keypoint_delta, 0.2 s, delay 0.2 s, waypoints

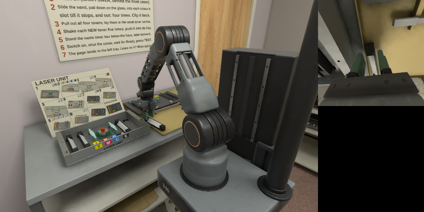R -76 447 886, 0 100 0, 74 0 67, 34. Base. Camera 495, -1 40 91, 100 4 0

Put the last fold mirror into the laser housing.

R500514500500500500500500500 B500500500
